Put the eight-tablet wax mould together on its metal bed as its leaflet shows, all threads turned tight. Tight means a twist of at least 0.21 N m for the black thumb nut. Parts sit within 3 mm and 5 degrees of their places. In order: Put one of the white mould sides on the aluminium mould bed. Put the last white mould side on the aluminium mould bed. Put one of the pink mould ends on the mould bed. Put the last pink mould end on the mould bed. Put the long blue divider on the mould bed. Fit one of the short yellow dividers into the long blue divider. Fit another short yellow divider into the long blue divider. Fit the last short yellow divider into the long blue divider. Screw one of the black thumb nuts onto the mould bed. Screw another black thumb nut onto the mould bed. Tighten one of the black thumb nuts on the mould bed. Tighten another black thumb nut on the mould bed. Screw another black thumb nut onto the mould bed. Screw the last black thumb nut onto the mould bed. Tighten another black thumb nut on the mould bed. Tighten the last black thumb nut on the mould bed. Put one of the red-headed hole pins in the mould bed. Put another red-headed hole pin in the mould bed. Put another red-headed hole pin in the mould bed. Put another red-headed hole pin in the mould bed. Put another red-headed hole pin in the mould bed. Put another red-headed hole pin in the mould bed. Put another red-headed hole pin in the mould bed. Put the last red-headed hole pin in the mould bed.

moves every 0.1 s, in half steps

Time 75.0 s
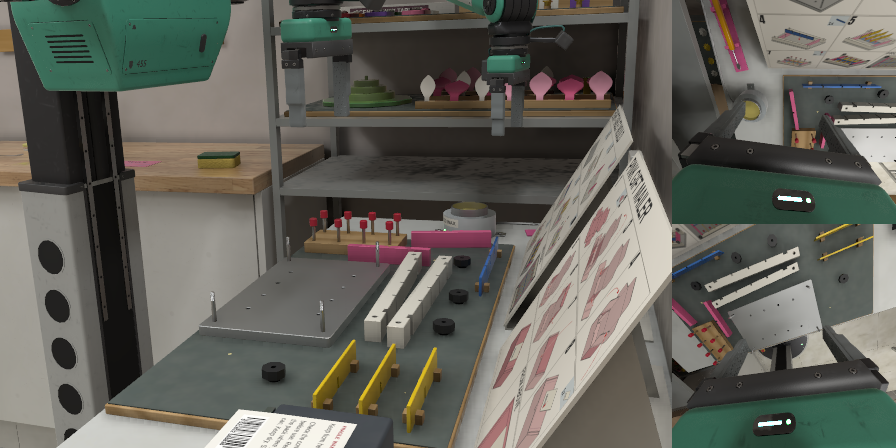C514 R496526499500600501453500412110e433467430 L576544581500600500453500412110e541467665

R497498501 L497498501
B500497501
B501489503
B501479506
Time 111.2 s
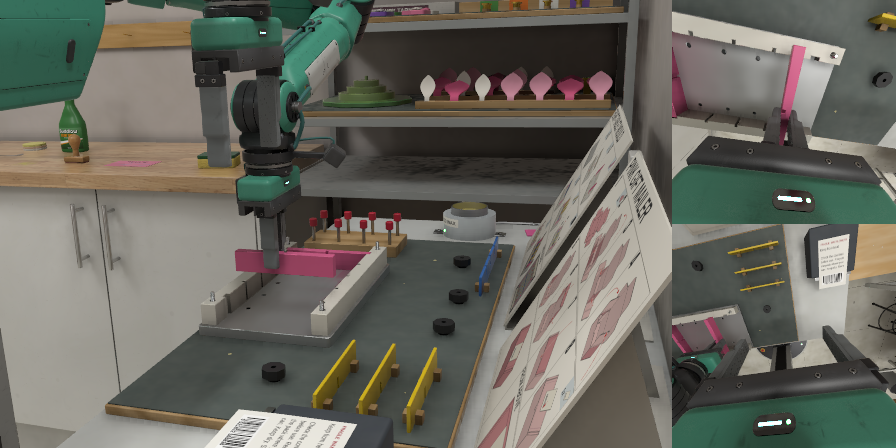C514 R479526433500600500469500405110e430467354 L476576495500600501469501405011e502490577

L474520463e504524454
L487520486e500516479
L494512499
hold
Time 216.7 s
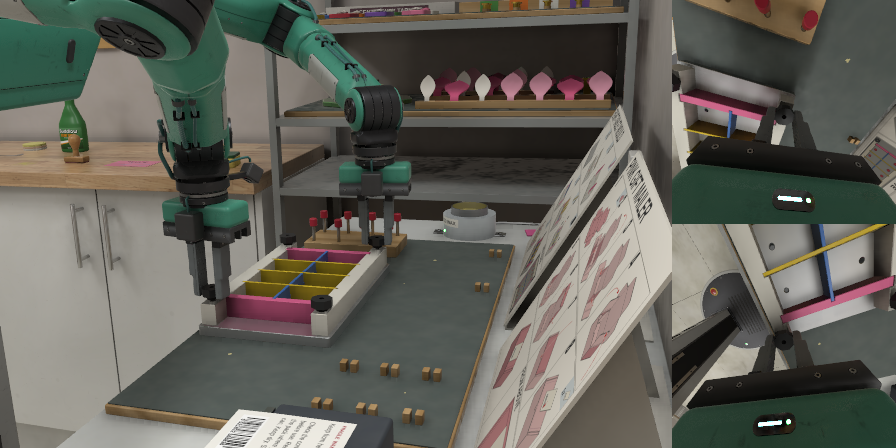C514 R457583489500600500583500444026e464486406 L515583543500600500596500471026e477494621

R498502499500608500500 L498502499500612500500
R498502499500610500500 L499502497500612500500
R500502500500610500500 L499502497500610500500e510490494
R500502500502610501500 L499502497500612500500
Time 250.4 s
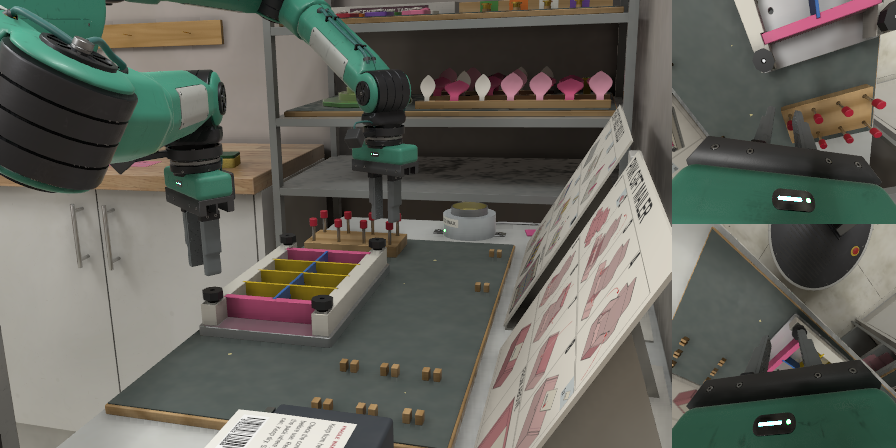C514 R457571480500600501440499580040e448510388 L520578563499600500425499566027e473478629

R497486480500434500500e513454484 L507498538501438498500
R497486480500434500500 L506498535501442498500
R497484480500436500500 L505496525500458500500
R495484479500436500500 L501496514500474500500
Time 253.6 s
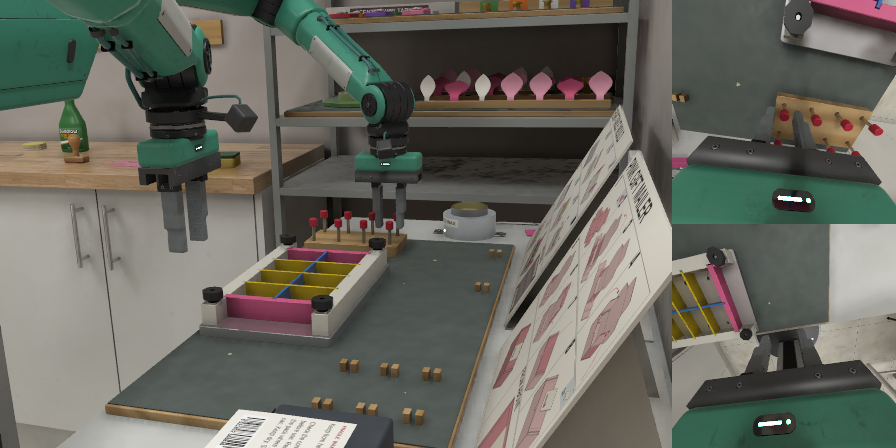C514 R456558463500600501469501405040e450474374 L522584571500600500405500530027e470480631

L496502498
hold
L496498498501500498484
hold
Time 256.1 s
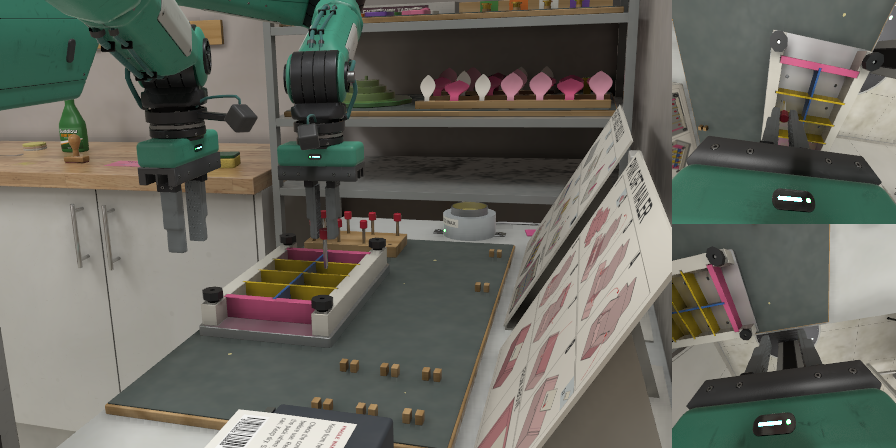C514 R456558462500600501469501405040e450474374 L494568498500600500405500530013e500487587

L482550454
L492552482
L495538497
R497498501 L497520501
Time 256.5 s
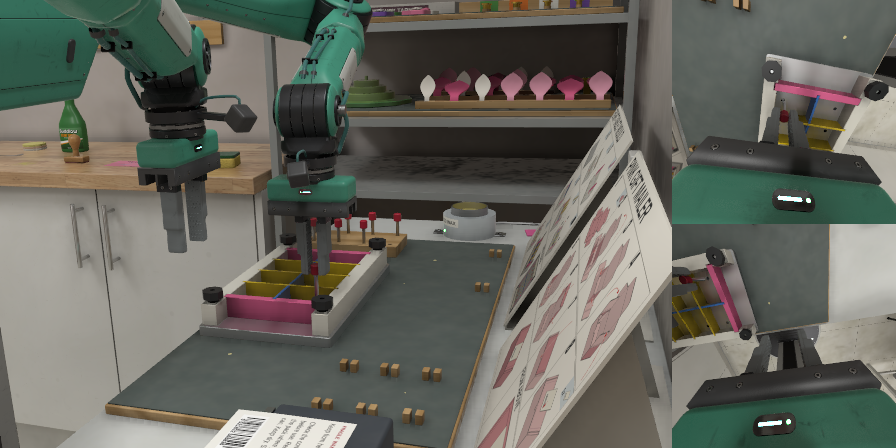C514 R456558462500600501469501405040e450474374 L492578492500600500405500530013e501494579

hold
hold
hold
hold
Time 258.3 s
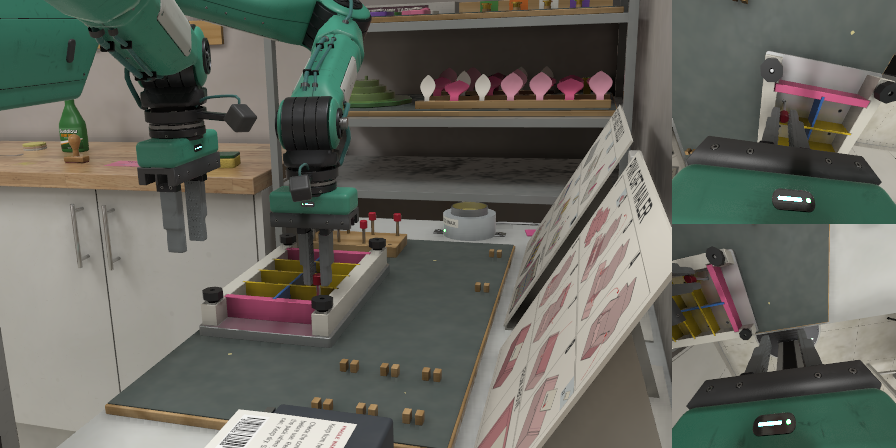C514 R456558462500600501469501405040e450473374 L492582492501600501405500530014e500496579

L497516501
L499512502
hold
hold
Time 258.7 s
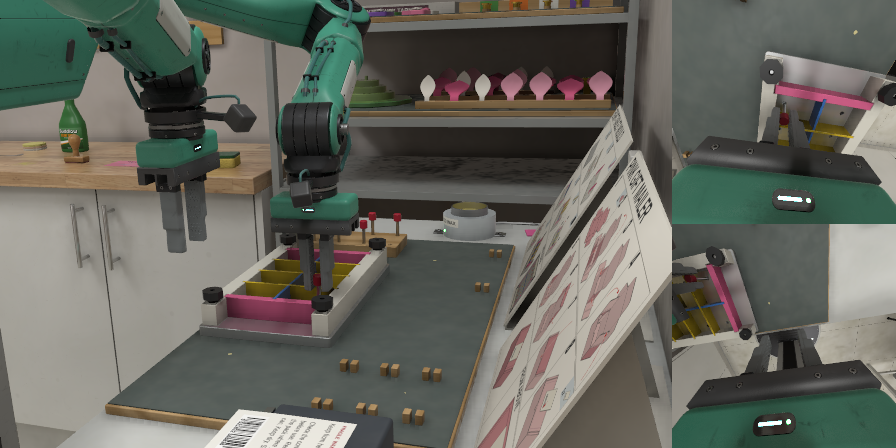C514 R456558462500600501469501405040e450474374 L492584492500600501405500530013e500497579

hold
L497504501
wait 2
L497492501
L497480501
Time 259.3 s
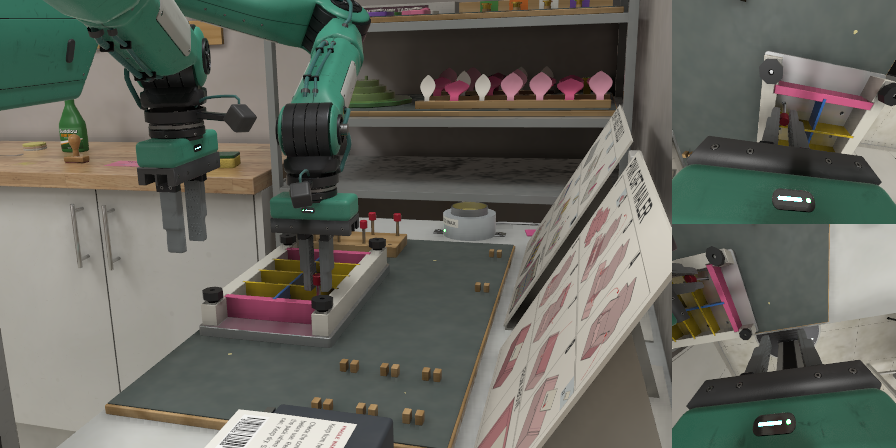C514 R456558462500600501469501405040e450474374 L492583492500600501405500530013e500497579

L498472499e506480501
L497472501
L497480501
hold
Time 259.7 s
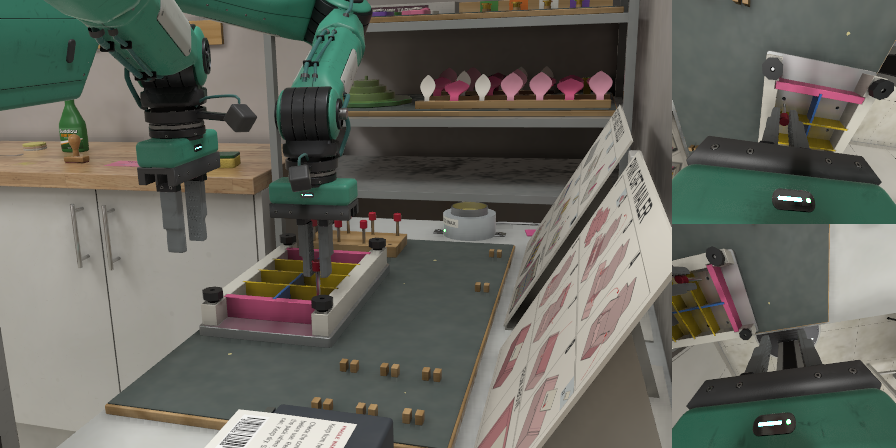C514 R456558462500600501469501405040e450474374 L492578492500600501405500530013e501493579

hold
hold
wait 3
L498504499498500499500
L498512499497500501500
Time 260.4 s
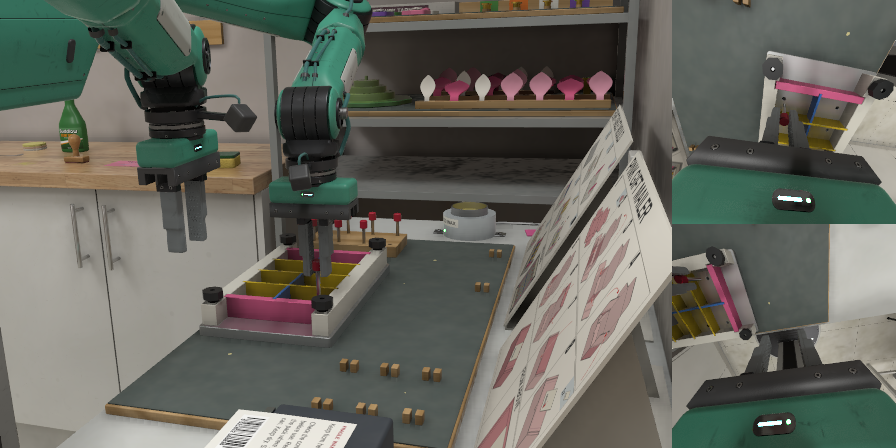C514 R456558462500600501469501405040e450474374 L492579492501600500405500530013e501494579

L498516499497500501500
L498514499496502500500
L497514501
L497514501
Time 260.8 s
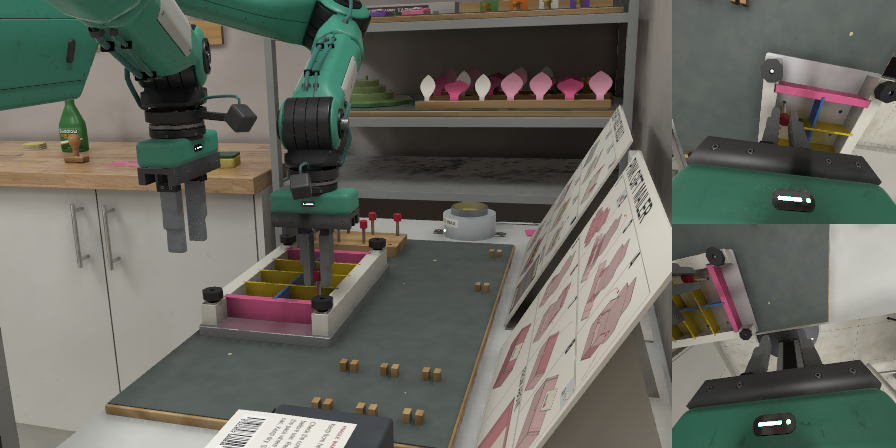C514 R456558462500600501469501405040e450474374 L492582492500600498405501531013e500496580

L498514499
L498512499
L498512499
L498512499
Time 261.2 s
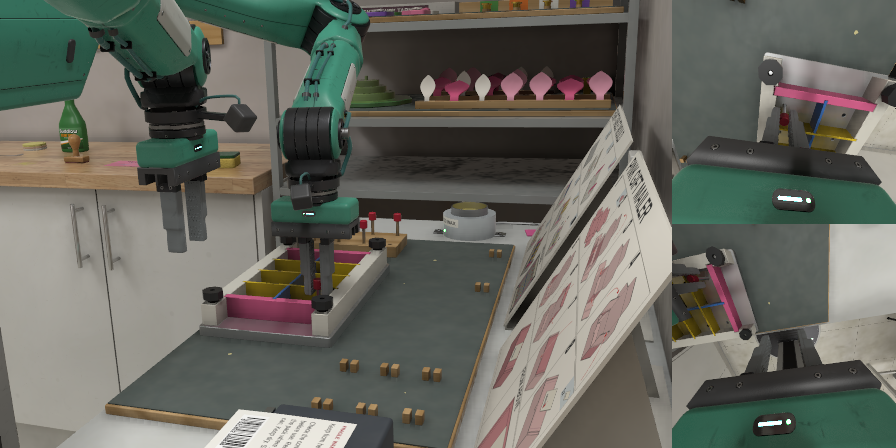C514 R456558462500600501469501405040e450474374 L492585492500600498405501531013e500497580

hold
L497508501
hold
hold
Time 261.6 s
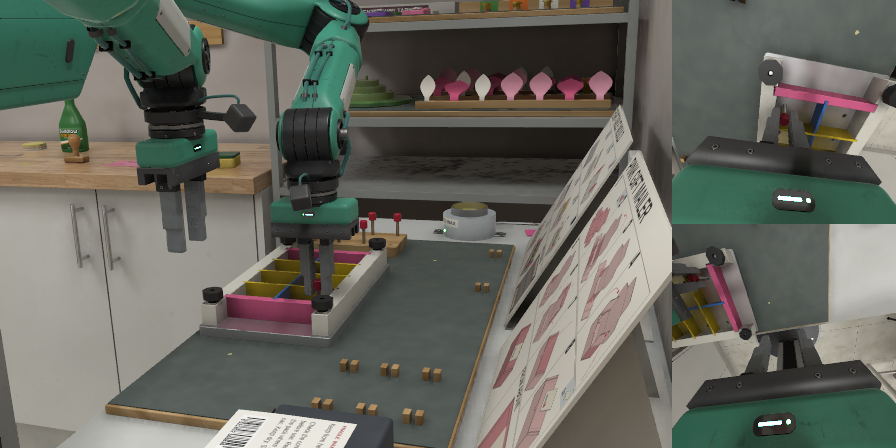C514 R456558462500600501469501405040e450474374 L492585492501600498405501531013e500497580

L497496501
L497484501
L498474499
L497472501
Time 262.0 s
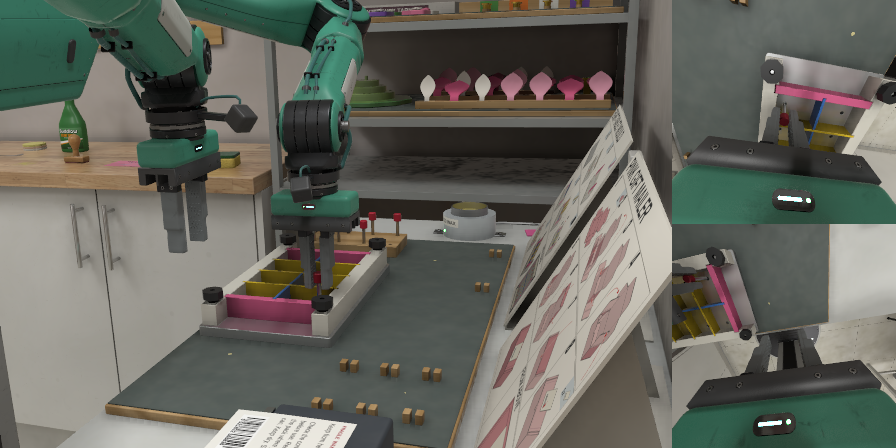C514 R456558462500600501469501405040e450474374 L492582492500600498405501531013e500496580

L497480501
hold
hold
hold
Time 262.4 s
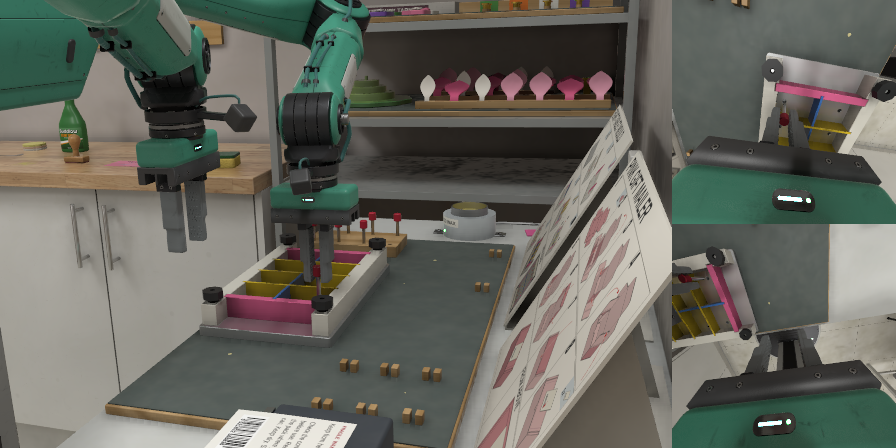C514 R456558462500600501469501405040e450474374 L492580492500600498405501531013e500495581

hold
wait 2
L497504501
L497510501
L497514501
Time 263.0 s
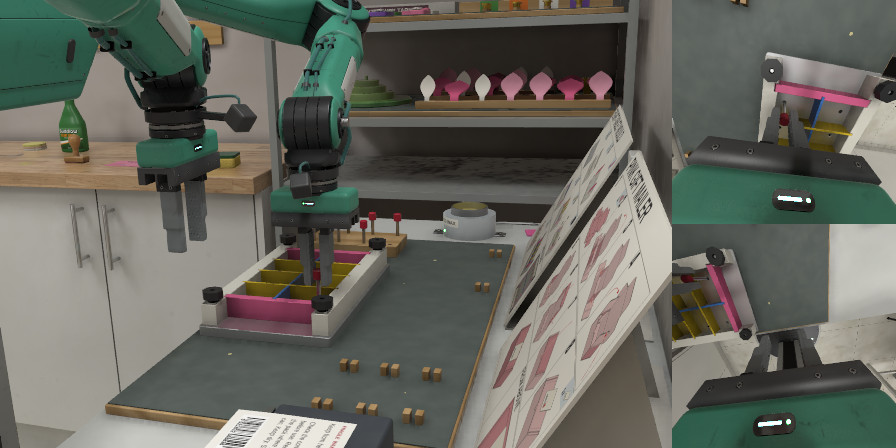C514 R456558462500600501469501405040e450474374 L492582492500600498405501531013e500496581

L498514499
L496512498
L498510499
L498512499
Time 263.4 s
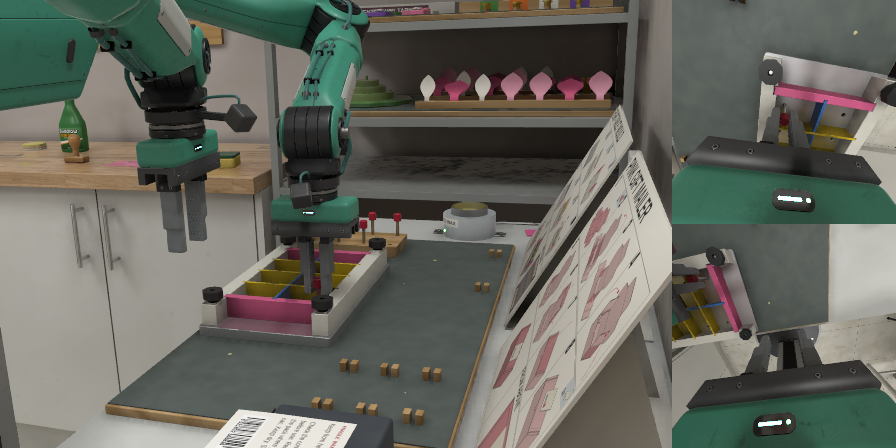C514 R456558462500600501469501405040e450474374 L492585492500600498405501531013e500497580

L497512501
L497508501
hold
hold
L497496501
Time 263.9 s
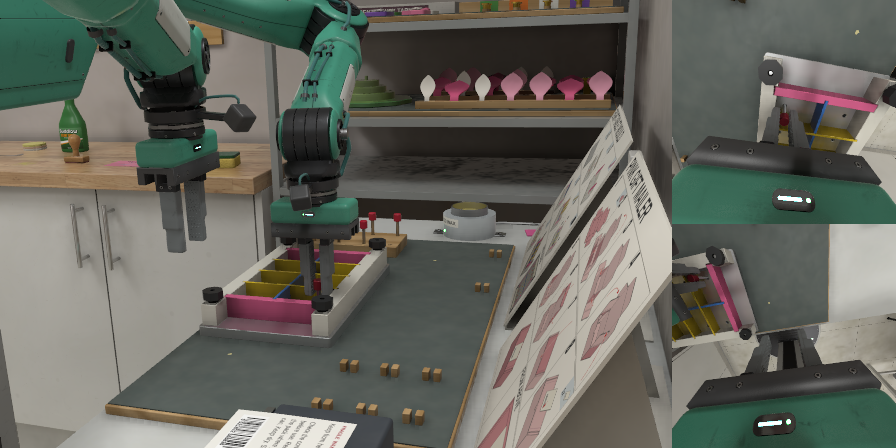C514 R456558462500600501469501405040e450474374 L492585492501600498405501531013e499498580

L497484501e505488496
L498474499
L497470501
L496480500
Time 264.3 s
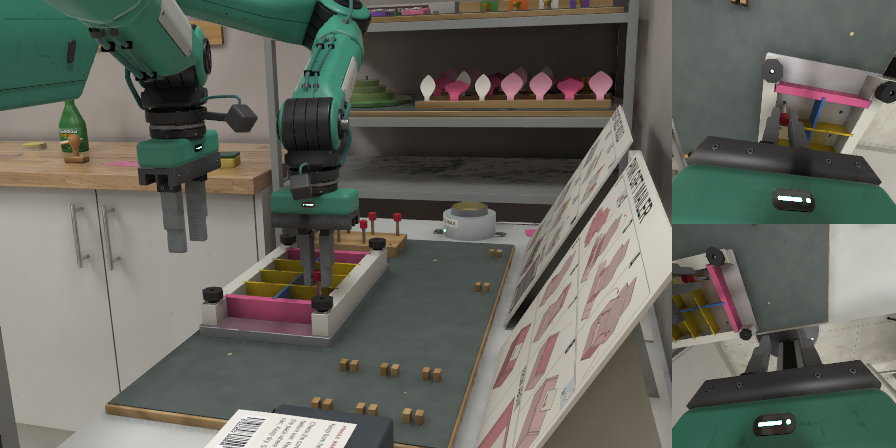C514 R456558462500600501469501405040e450474374 L492581492500600498405501531013e500495580

hold
hold
hold
hold
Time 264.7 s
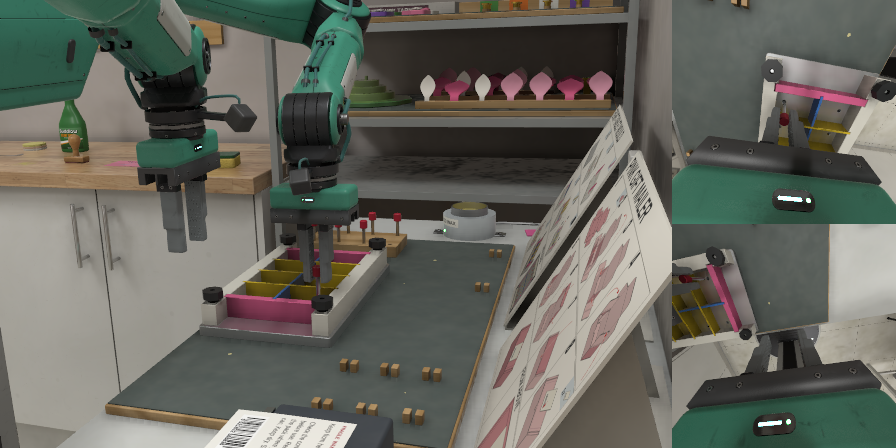C514 R456558462500600501469501405040e450474374 L492580492500600498405501531013e500495580

L497498501500488500500
L497498501500476500500
L499500502502462501500
L498500499502452501500
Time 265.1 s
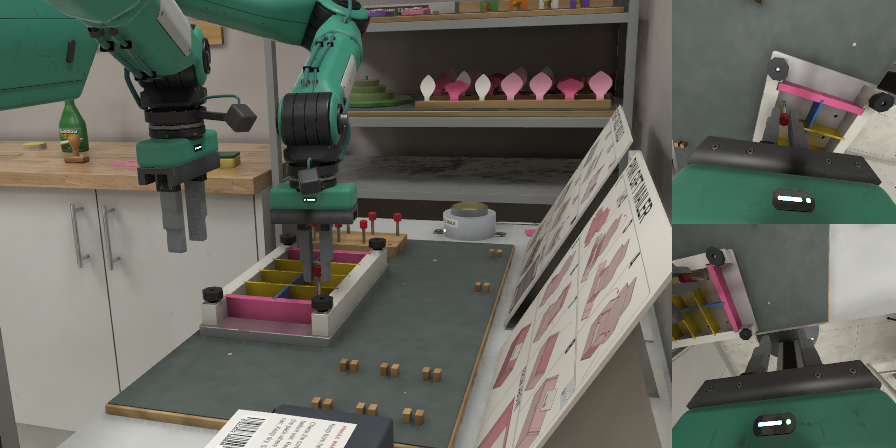C514 R456558462500600501469501405040e450474374 L492581492500600499401500514013e500496581

L498500499500450500500
L497500501501450498500
L497500501501450498500e496510498
L497500501500448500500
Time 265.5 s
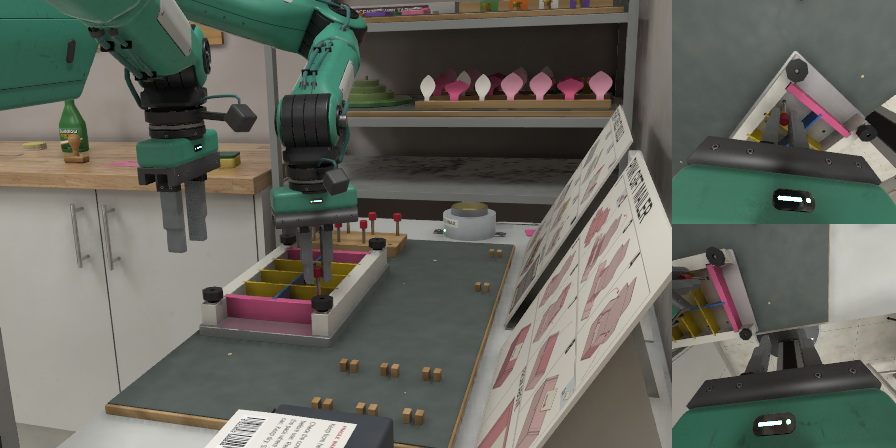C514 R456558462500600501469501405040e450473374 L492581492501600499403501476013e498499581

L498500499500448500500
L498500499500450500500
L498500499500450500500
L499498502500448500500
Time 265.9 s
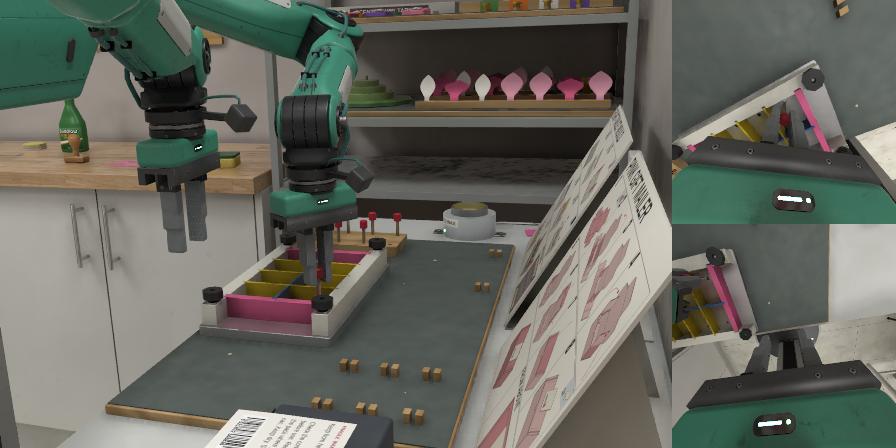C514 R456558462500600501469501405040e450473374 L492581492501600500419501441013e497503582

L497500501500448500500e496512500
L498500499499450497500
L498498499499450497500
L497498501500450500500
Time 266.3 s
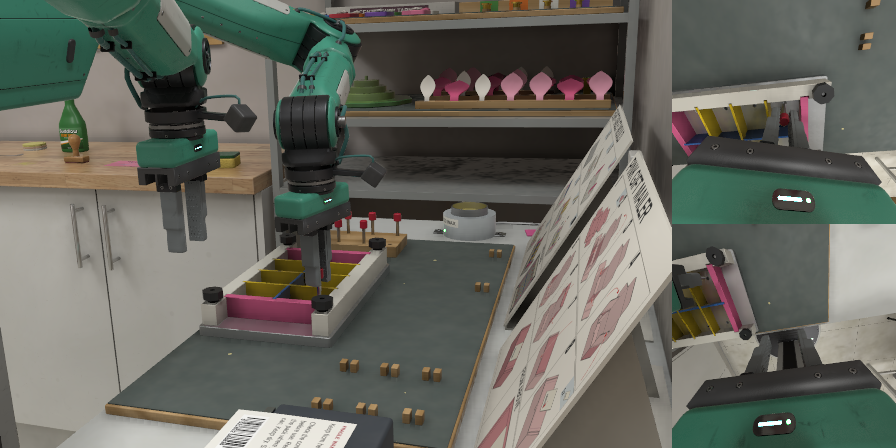C514 R456558462500600501469501405040e450474374 L492581492502600500448501415013e495506583

L497500501500458500500
L497500501500472500500
L496498498500486500500
L498498499
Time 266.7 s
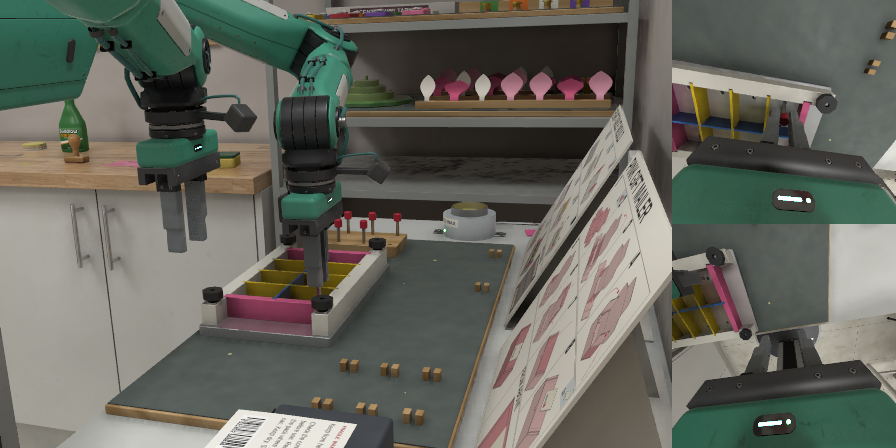C514 R456558462500600501469501405040e450474374 L492581492502600501469501405013e494509583

hold
hold
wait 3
L496504498
L496512500500498500500
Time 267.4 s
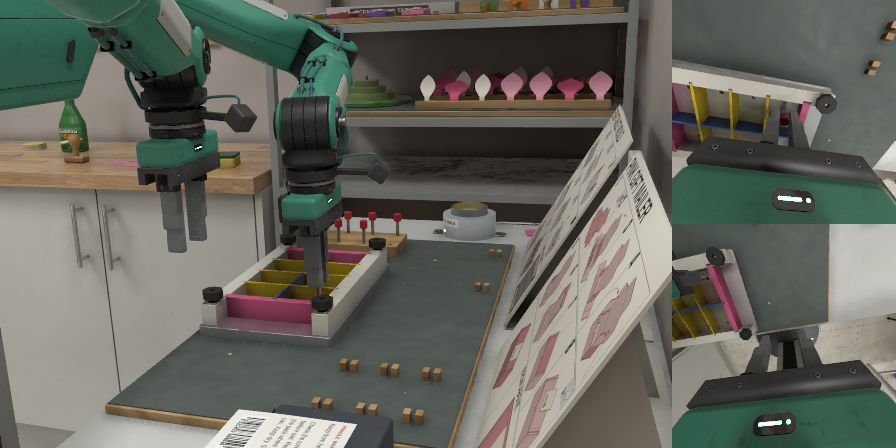C514 R456558462500600501469501405040e450474374 L492582492502600501469501405013e494509583

L496514500
L498514499
L498514499e502500496
L497514501
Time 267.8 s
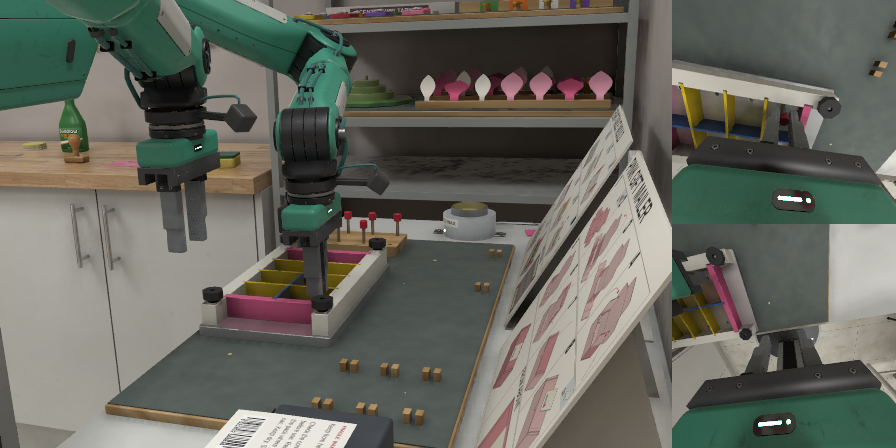C514 R456558462500600501469501405040e450474374 L492586492502600501470501405013e494510582

hold
hold
hold
hold
L498498499500500500513
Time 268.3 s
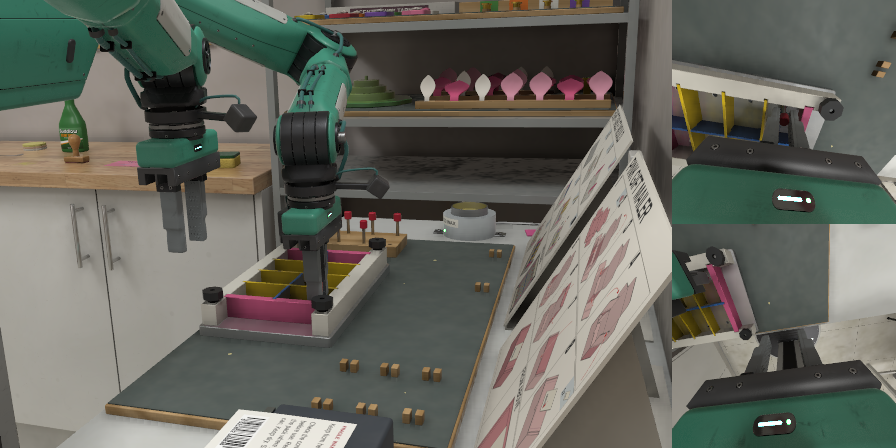C514 R456558462500600501469501405040e450474374 L492586492502600501470501405013e494510582

hold
hold
hold
R496498498 L497496501
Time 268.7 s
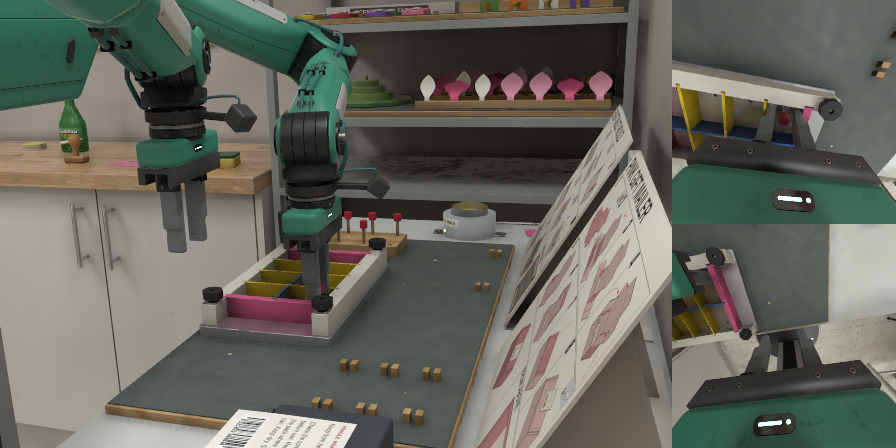C514 R456558462500600501469501405040e450474374 L492586492502600501470501405026e494510582

R494498490 L497486501
R492500482 L499474502500502500500
R491500479 L498452508500506500500
R490498481 L497438523500512500500
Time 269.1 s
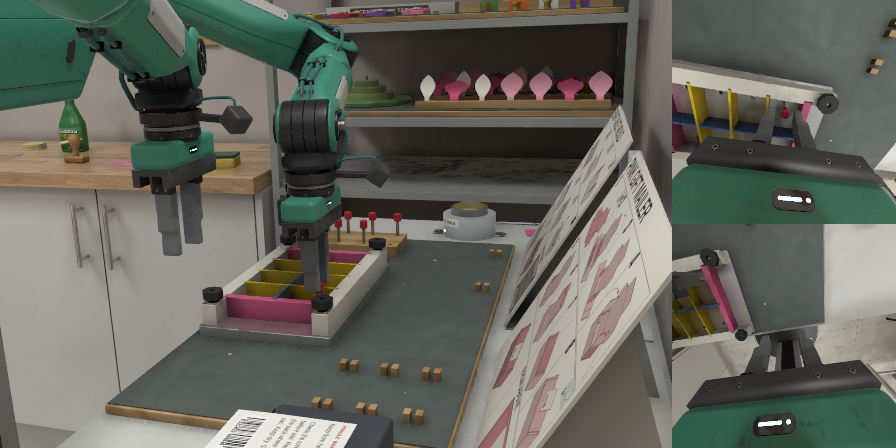C514 R455558459500600501469501405040e448473371 L492581493502600501468501405026e494508583

R492498489 L495454556500528500500
L495482588500544500500
L493496605502550501500e472456594
R499498502 L493498605502552501500
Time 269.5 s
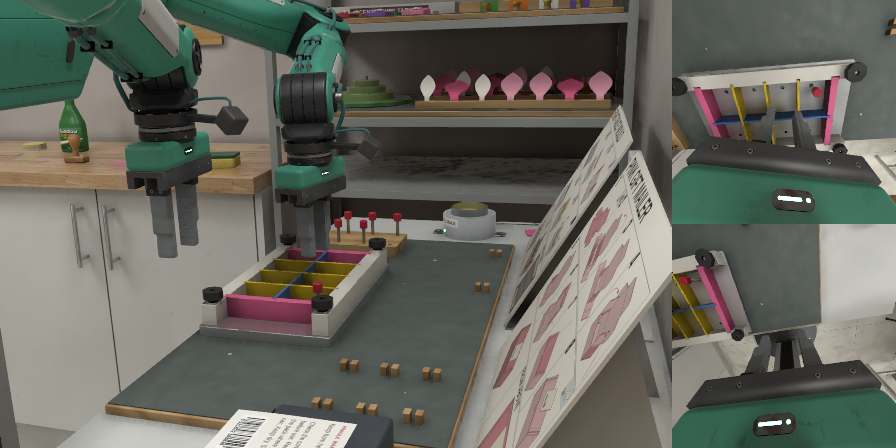C514 R454558458500600501469501405040e447473370 L491575510502600500442501418026e491499600

L494496604502552501500
L494496604502552501500
L492498603500552500500
L492498603500554500500
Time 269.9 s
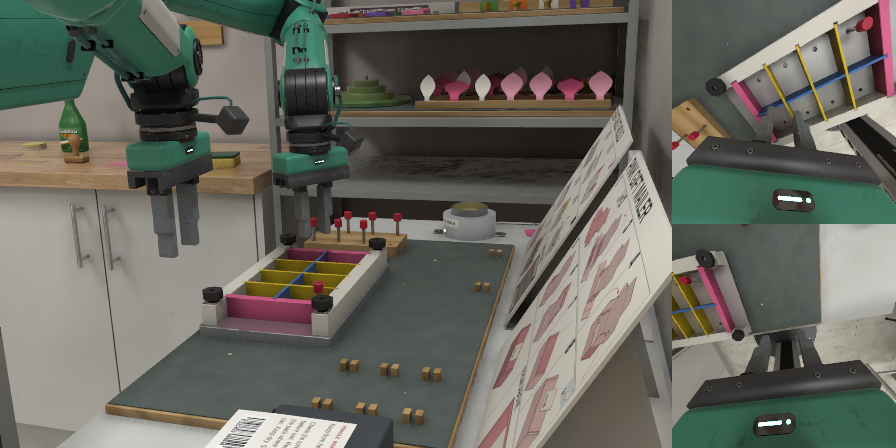C514 R455558458500600501469501405040e447473370 L490574532501600500415501447026e479490620

L494496604502554501500
L495498602502552501500
L493498601500552500500
L492496603500554500500
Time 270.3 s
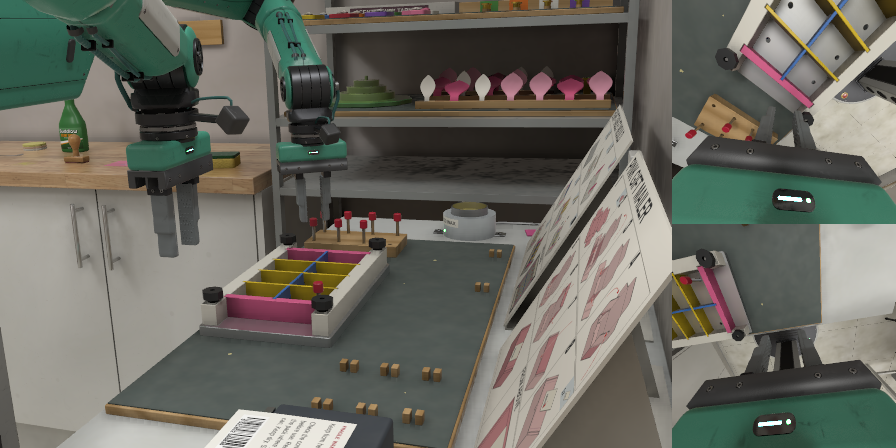C514 R455558458500600501469501405040e447473370 L489574555500600499401500484026e463481636

L493496601503554499500
L493498596503550499500
L494504583500542500500
L495508563500534500500
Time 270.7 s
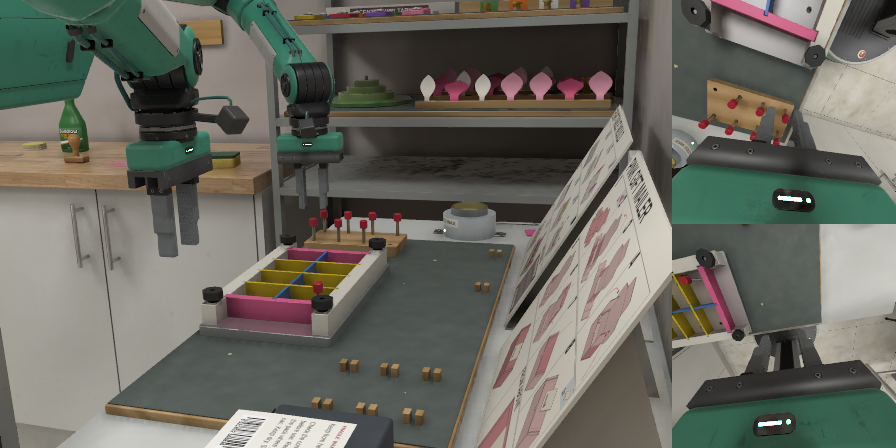C514 R454558458500600501469501405040e446473370 L488574576500600499402500521026e447473646

L497514535500520500500
L498516512500508500500
L498510504
hold
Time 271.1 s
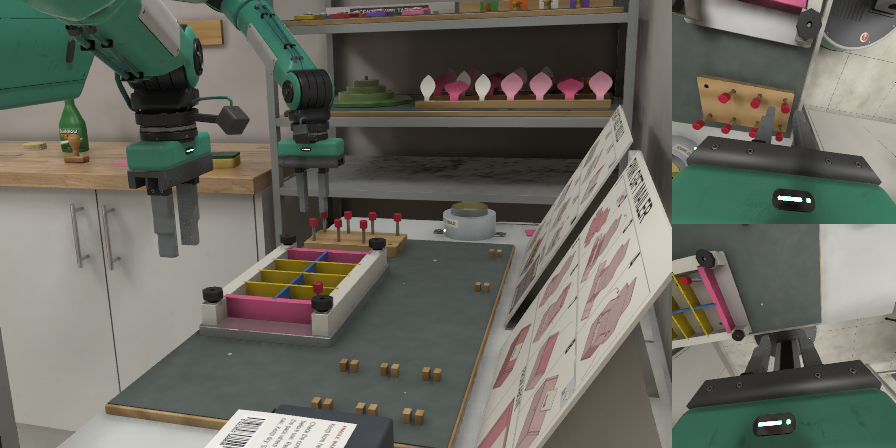C514 R455558458500600501469501405040e446473370 L488578582500600499405500530026e444472647

hold
hold
hold
hold
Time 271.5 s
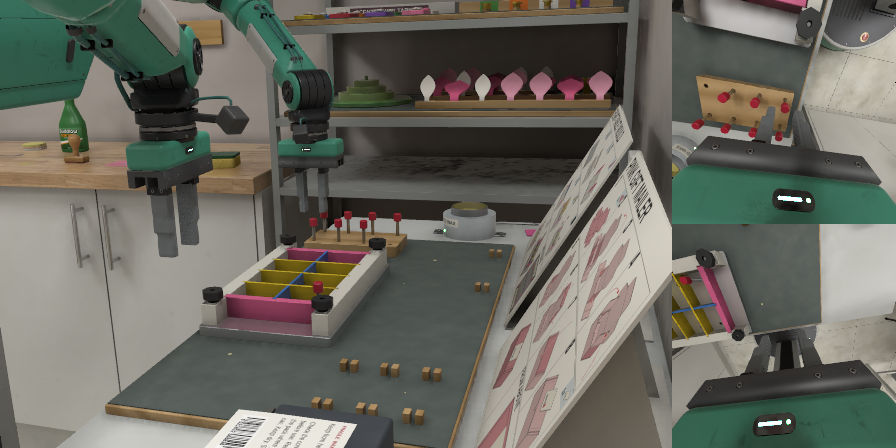C514 R455558458500600501469501405040e446473370 L488578582500600499405500530026e444472647

L498498495
hold
hold
hold
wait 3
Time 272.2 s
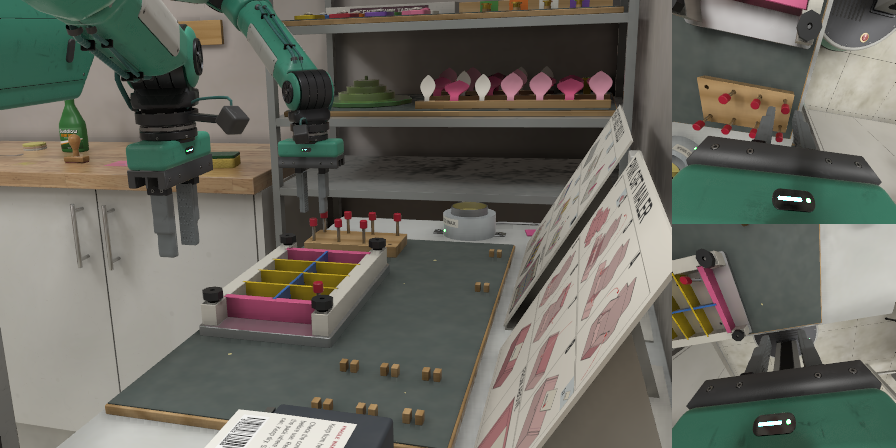C514 R455558458500600501469501405040e446473370 L488578581500600499405500530026e445472646

L496512500
L493524501
L496526500
L498522499
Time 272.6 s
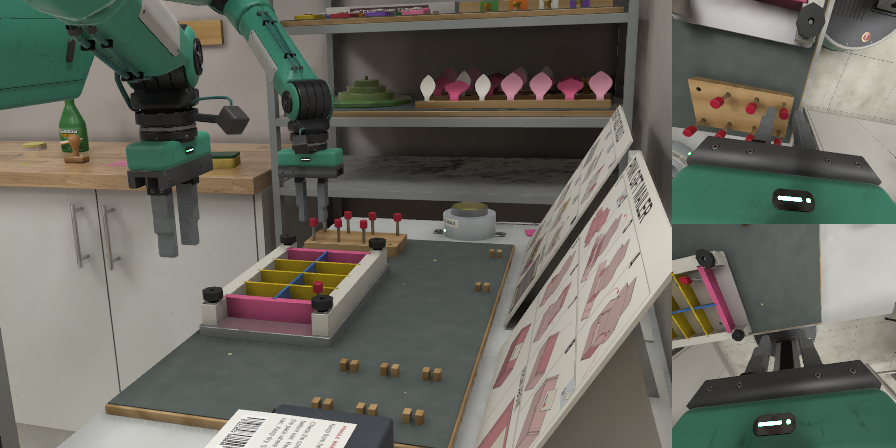C514 R455558458500600501469501405040e446473370 L487583581500600499405500530026e446473646

L498512499
hold
L496496498503500499500
L496496498503500499484
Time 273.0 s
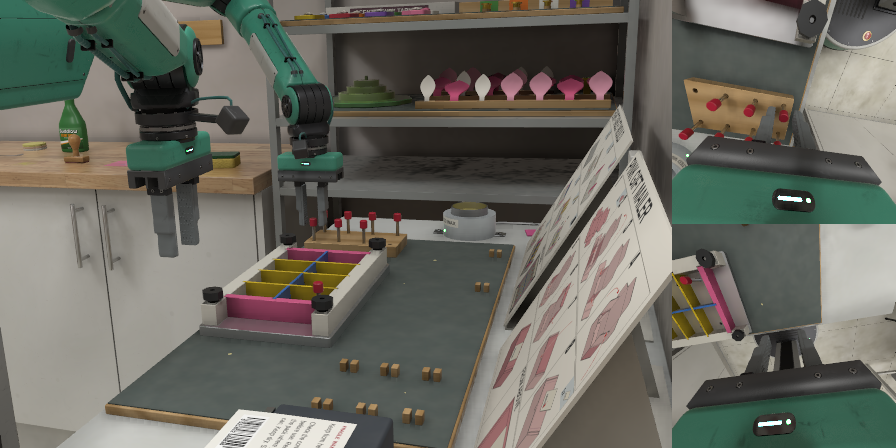C514 R455558458500600501469501405040e446473370 L487584581500600500405500530025e447474645

hold
hold
hold
L498496499
L498486499
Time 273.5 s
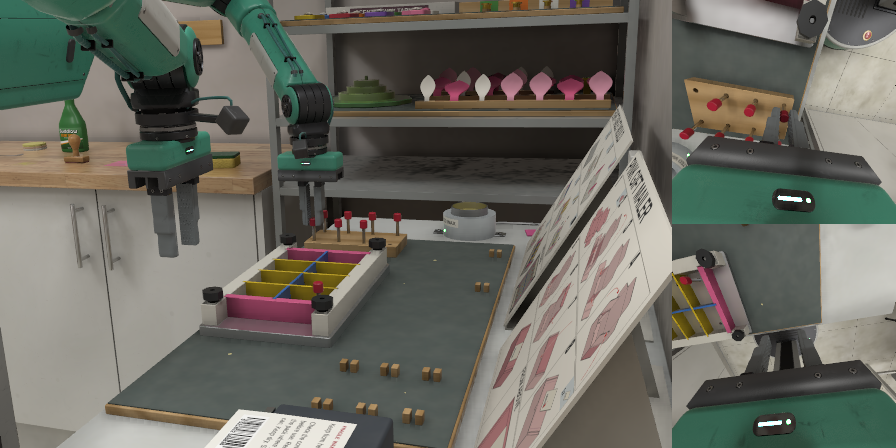C514 R455558458500600501469501405040e446473370 L487583581500600500405500530013e447474645

L498470499
L496442495
L493424487
L485430456
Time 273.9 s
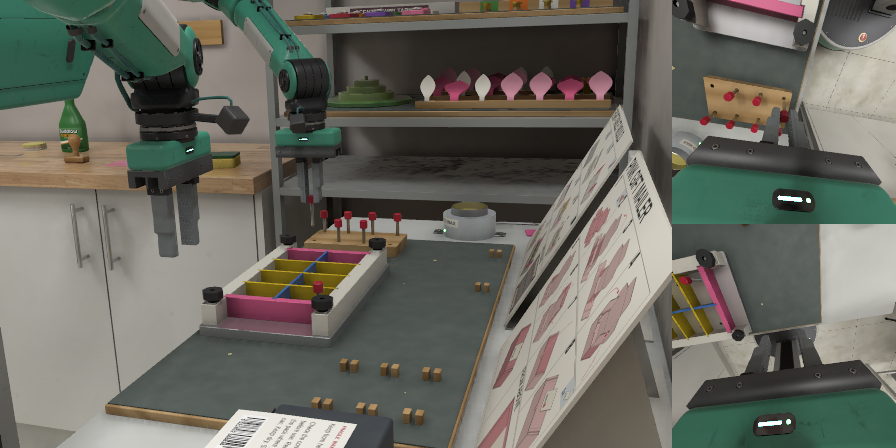C514 R454558458500600501469501405040e446473370 L487571579500600500405500530013e443471647

L477450424
L474474404e565524472
L475492395
L471498393
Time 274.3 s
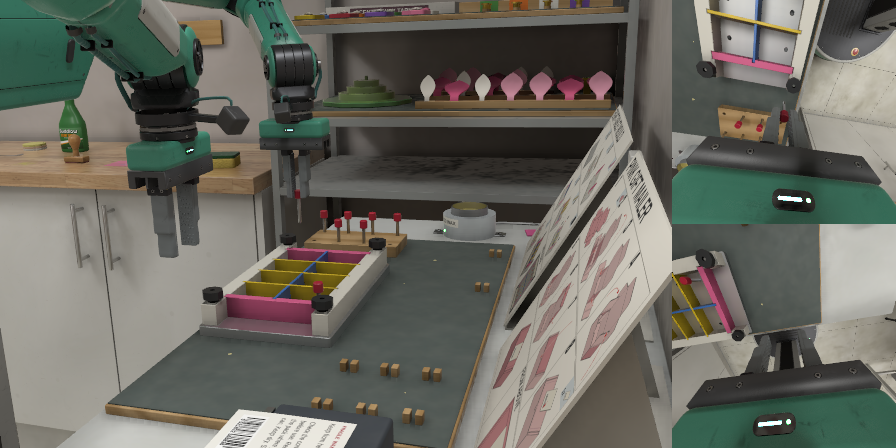C514 R455558458500600501469501405040e446473370 L482566558500600501405500530013e454475642

L467500393
L469498394
L469498394e592540418
L471500393
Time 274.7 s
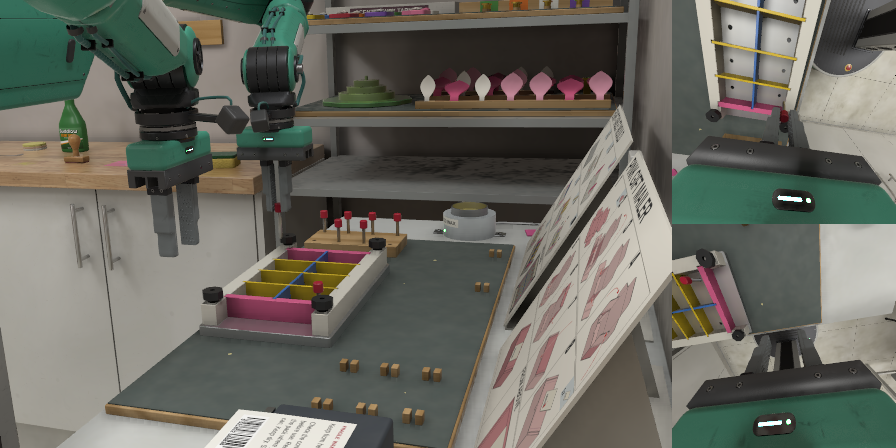C514 R455558458500600500469500405040e447473370 L475566535500600501405500530013e474484626

L471500393
L469500394
L470500395
L471510398498500499500e554540388
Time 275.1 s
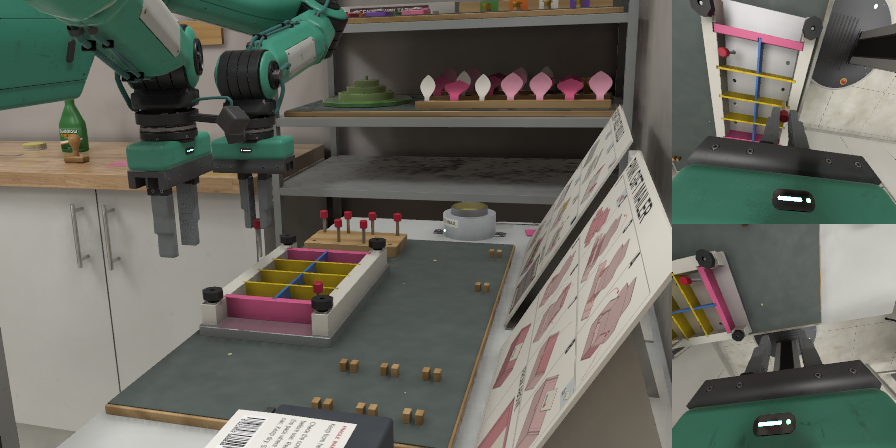C514 R455558458500600501469501405040e447473370 L469567512500600501405500530013e490495603

L474522406
L482540436
L489554467
L494546490
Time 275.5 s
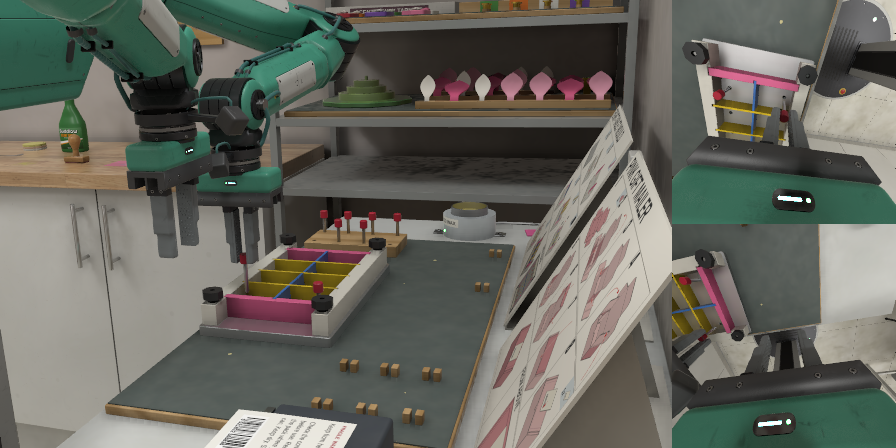C514 R455558457500600501469501405040e447473370 L466577500501600501405500530013e495504586

L497528501
L499512502
hold
hold
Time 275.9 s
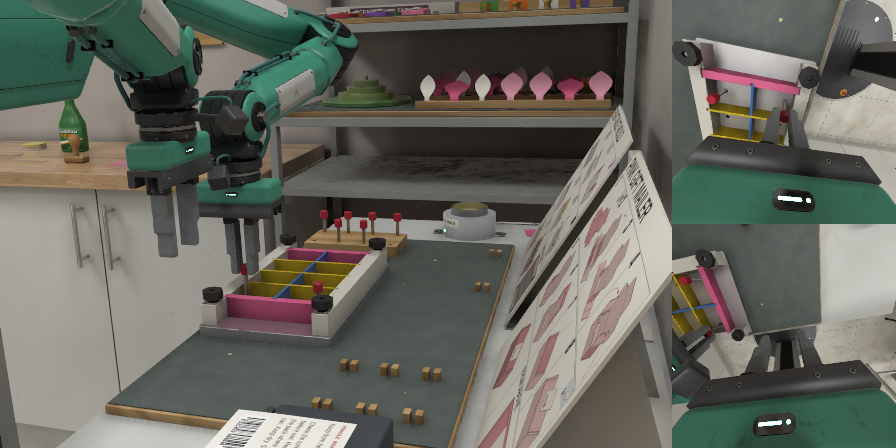C514 R455558458500600501469501405040e447473370 L466579500501600500405501530013e494506586

hold
hold
L498500504
hold
hold
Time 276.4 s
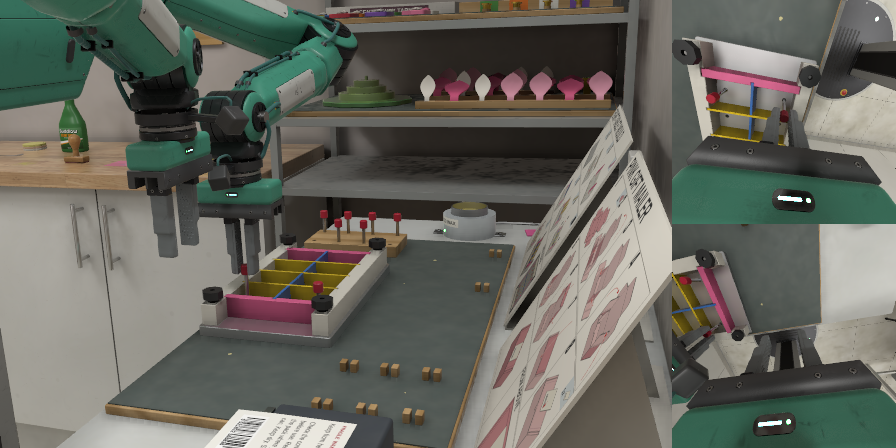C514 R455558458500600501469501405040e447473370 L466579500501600500405501530013e494506586

hold
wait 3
L498504499
L498510499502500501500
L498514499
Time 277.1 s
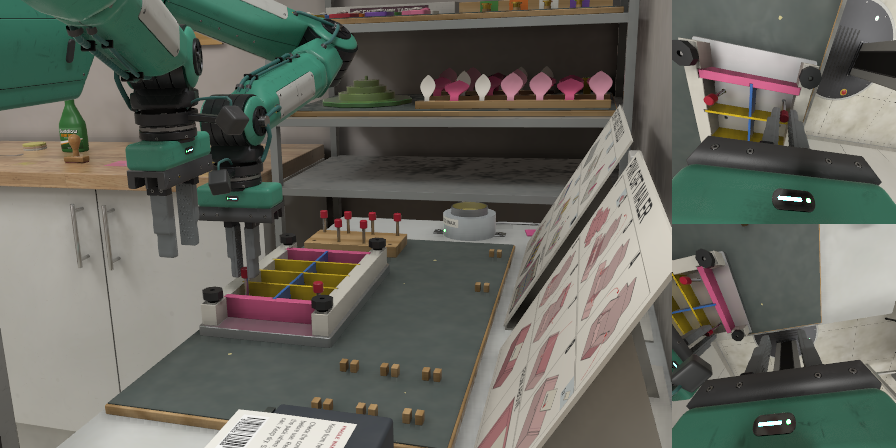C514 R454558458500600501469501405040e447473370 L466581500500600501405500530013e494506586

L498514499
L497514501
L497512501
hold
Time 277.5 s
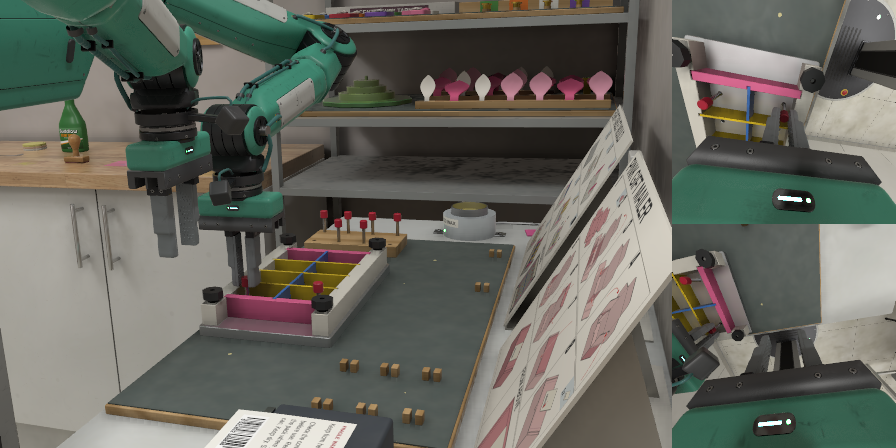C514 R455558458500600501469501405040e447473370 L466584500500600501405500530013e494508586

hold
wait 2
L500498500500500500517
hold
hold
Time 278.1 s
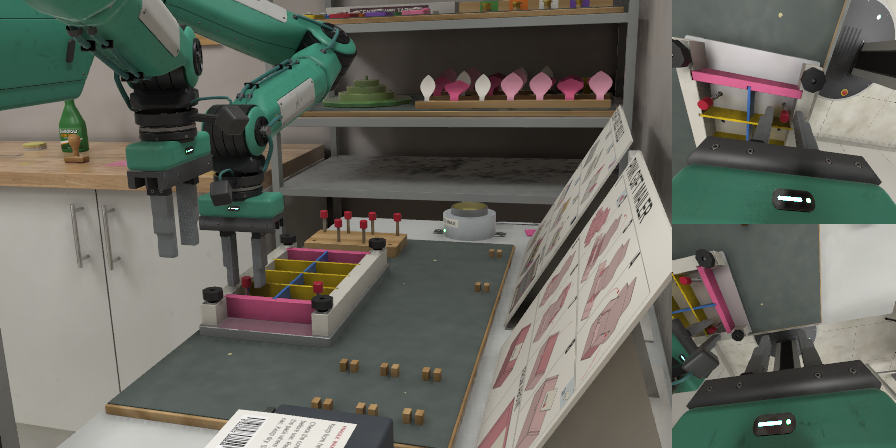C514 R455558458500600501469501405040e447473370 L467584500500600501405500530030e493508586

L497498501
L497496501
L497488501
L500478504
